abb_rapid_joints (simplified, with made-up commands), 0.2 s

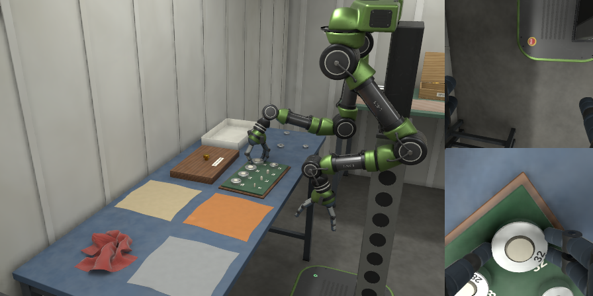R joints -17 -3 109 22 -74 144, 461 -66 894, -2 -3 -100, -60 -80 3, 52, tips 0 -35 145, 12 34 146, -12 34 146. L joints 0 -49 123 0 -103 -6, 117 212 804, 19 -6 -98, -98 7 -20, 126, tips 0 75 145, 12 -74 147, -12 -74 147. Torso joints 698. Base. Camera -122 1648 1690, 38 -85 -38, -91 -40 -1
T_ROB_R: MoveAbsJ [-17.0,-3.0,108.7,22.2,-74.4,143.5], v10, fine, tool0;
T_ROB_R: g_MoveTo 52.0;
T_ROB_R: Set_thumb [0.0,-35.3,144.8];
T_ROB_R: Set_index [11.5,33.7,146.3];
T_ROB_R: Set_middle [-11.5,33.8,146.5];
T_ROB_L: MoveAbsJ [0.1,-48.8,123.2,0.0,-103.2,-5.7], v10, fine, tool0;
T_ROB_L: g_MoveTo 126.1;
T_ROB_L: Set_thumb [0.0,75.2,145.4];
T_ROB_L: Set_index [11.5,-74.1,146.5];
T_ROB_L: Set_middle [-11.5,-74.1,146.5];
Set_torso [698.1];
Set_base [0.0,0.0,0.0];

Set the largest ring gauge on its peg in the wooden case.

T_ROB_R: MoveAbsJ [-16.8,-3.2,108.7,22.3,-74.3,143.3], v10, fine, tool0;
T_ROB_R: g_MoveTo 37.0;
T_ROB_R: Set_thumb [0.0,-22.0,142.1];
T_ROB_R: Set_index [11.5,22.8,144.4];
T_ROB_R: Set_middle [-11.5,23.0,144.5];
Set_base [0.0,0.2,0.0];
